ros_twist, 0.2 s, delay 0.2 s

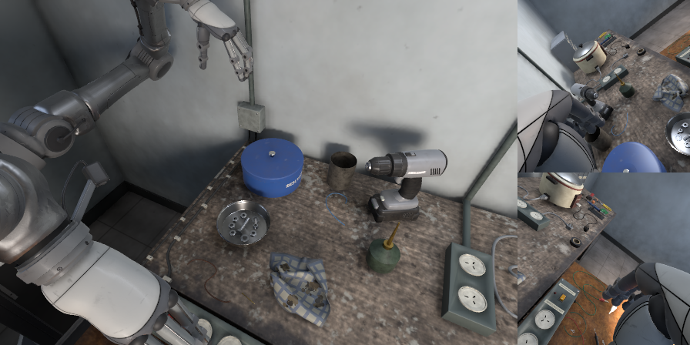R 624 36 299, 0 0 -100, 100 0 0, 104, tips 9 -10 133, 25 112 135, 7 113 135, -11 113 131. L 403 541 384, 0 0 -100, -100 0 0, 104, tips 9 10 133, 25 -112 135, 6 -113 135, -11 -113 131. Camera 807 -17 688, -35 63 -69, 89 46 -3

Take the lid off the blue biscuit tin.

right_twist: {linear: {x: 0.000, y: -0.001, z: 0.000}, angular: {x: 0.00, y: 0.00, z: 0.00}}
right_gripper: {position: 0.104}
right_thumb: {thumb_x: 0.000, thumb_y: 0.000, thumb_z: 0.000}
right_index: {index_x: 0.000, index_y: 0.000, index_z: 0.000}
right_middle: {middle_x: 0.000, middle_y: 0.000, middle_z: 0.000}
right_ring: {ring_x: 0.000, ring_y: 0.000, ring_z: 0.000}
left_twist: {linear: {x: 0.026, y: 0.008, z: -0.090}, angular: {x: -0.01, y: 0.00, z: 0.08}}
left_gripper: {position: 0.095}
left_thumb: {thumb_x: 0.005, thumb_y: -0.035, thumb_z: 0.005}
left_index: {index_x: 0.000, index_y: 0.035, index_z: 0.005}
left_middle: {middle_x: 0.000, middle_y: 0.035, middle_z: 0.000}
left_ring: {ring_x: 0.000, ring_y: 0.035, ring_z: 0.000}
